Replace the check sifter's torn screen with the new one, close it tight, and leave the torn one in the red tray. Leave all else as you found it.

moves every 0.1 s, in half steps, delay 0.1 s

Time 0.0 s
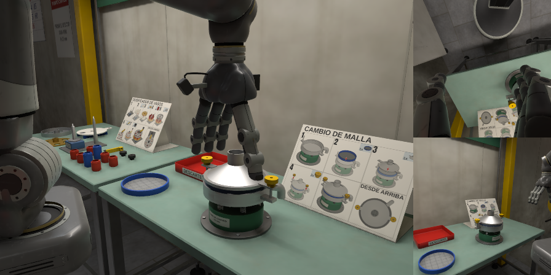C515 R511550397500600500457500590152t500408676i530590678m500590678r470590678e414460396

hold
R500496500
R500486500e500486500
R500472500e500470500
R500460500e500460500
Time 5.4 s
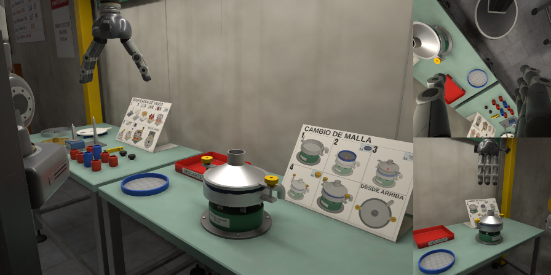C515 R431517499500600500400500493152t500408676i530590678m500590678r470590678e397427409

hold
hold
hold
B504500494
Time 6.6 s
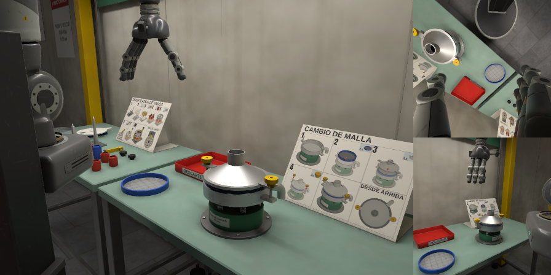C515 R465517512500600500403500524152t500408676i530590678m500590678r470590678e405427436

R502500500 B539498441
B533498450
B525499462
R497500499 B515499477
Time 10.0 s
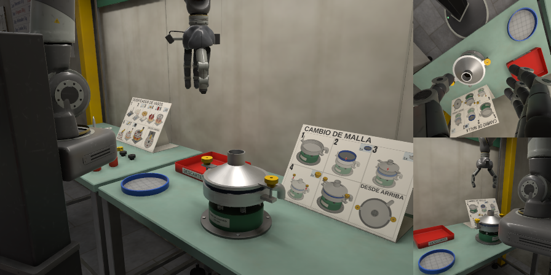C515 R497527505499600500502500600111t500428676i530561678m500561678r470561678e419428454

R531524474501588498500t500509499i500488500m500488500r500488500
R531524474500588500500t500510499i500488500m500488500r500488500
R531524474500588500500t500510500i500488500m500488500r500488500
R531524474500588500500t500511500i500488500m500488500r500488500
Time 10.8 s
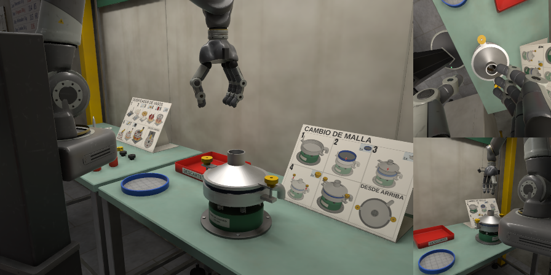C515 R511538493500600500599500517065t500449676i530537678m500537678r470537678e428430460

R531524474500588500500t500507500i500499500m500499500r500499500
R529524474501588498500t500506499i500495499m500495499r500495499
R531524474499588497500t500503500i500499500m500499500r500499500
R531524474498588499500t500505500i500498500m500498500r500498500
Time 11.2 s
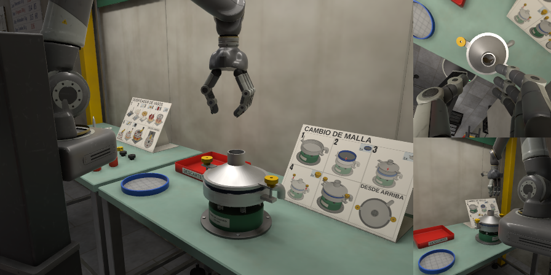C515 R518543487499600500587501451053t500458675i530534678m500534678r470534678e434431463

R531524474500588500500t500515497i500494499m500494499r500494499
R531526474501590498500t500502500i500501500m500501500r500501500
R532524472501590498500
R531524474501588498500
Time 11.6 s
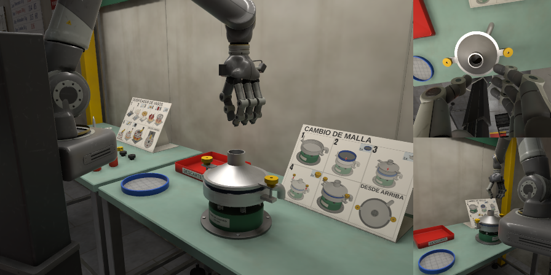C515 R525549481499600500535500406043t500466675i530532677m500532677r470532677e440434468

R531524474498588499500
R531524474498588499500
R531524474501588498500
R531524474501588498500
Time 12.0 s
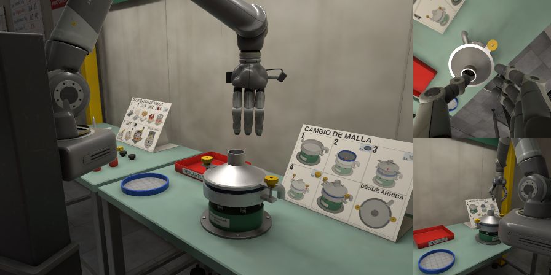C515 R533554476500600500468500405049t500462675i530535678m500535678r470535678e447439475

R532524472500588500500
R531524474498588499500
R531526474498588499500e533530529
R531524476501588498500
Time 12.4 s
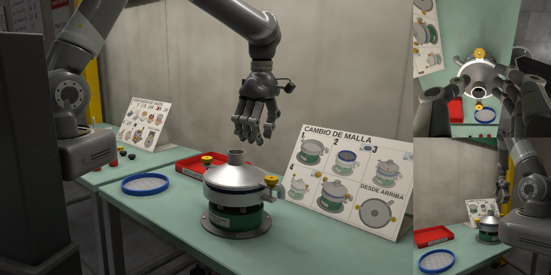C515 R539560470499600500415499447049t500462675i530535678m500535678r470535678e454445482

R529524474501586498500
R528522477500578500500
R520516483498558499500
R514510488498540499500
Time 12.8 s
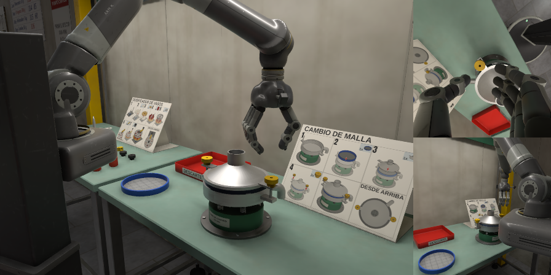C515 R546565465499600500400499506049t500462675i530535678m500535678r470535678e461453489

R507506492500524500500
R504504495501512498500
hold
hold
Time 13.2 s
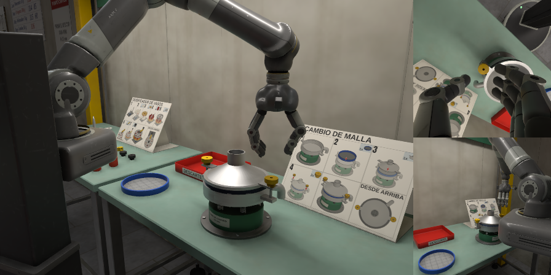C515 R548566463500600500403500523049t500462675i530535678m500535678r470535678e462455490

R500500500500500500500
hold
R499502502
R495512509t500503500i500498500m500498500r500498500
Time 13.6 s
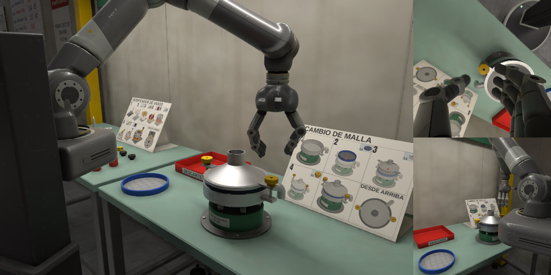C515 R548566463500600500403500523049t500462675i530535678m500535678r470535678e462455490

R491526514t500501500i500499500m500499500r500499500
R494548513t500505500i500498500m500498500r500498500
R498568506t500500501i500500501m500500501r500500501
R500574500
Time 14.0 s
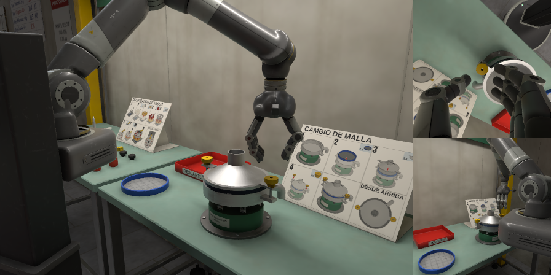C515 R546574466500600500403500523046t500465675i530533678m500533678r470533678e465459493

R498568499t500503500i500496500m500496500r500496500e526526504
R498552499t500512500i500488500m500488500r500488500e519518500
R498532499i500487500m500487500r500487500
R500514500t500505500i500497500m500497500r500497500
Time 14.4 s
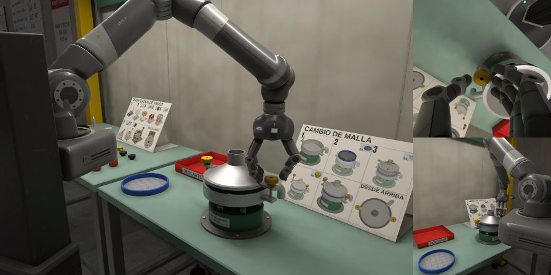C515 R546588465500600500403500523036t500469676i530527678m500528679r470527678e470464494

R499506502t500509496i500498498m500495497r500498498
Rt500519492i500494496m500488495r500494496
Rt500527488i500489495m500483494r500488495
Rr500491497
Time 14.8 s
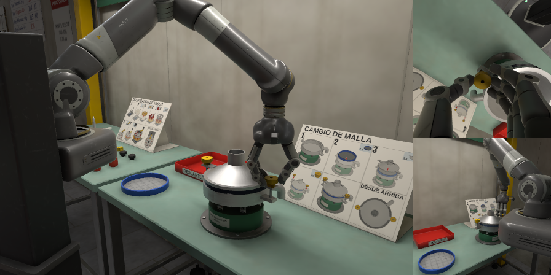C515 R547589465500600500403500523033t500473675i530521676m500529678r470521676e470464494

Rt500526490i500492498m500479494r500492498
R493500502500492500500m500478494
R492500504500450500500
R492500504500406500500
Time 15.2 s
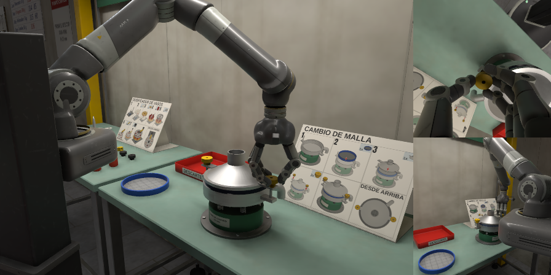C515 R547589465500600500401500515032t500475674i530511673m500530678r470511673e470463492

R493500502500386500500m500477493
R492500499500382500500
R492500499500380500500
R492500498500380500500e505476445
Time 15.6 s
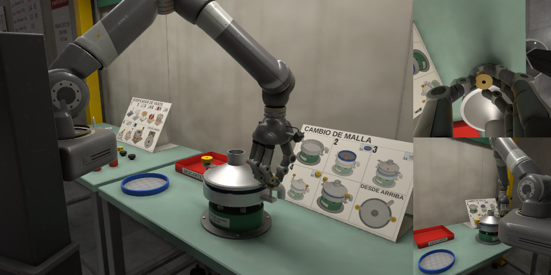C515 R547589466500600500423500436031t500476674i530511673m500530678r470511673e471458482

R493500496500382500500e505478445
R494500494500382500500e506484449
R496500494500382500500e505488451
R498500493500382500500
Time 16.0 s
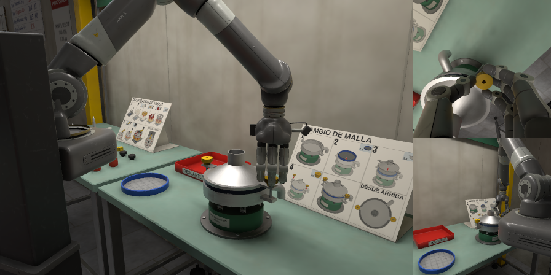C515 R547589467500600500503500400031t500476674i530511673m500530678r470511673e472454471

R498500493500382500500
R501500492500382500500
R502500492502382501500
R504500493502384501500
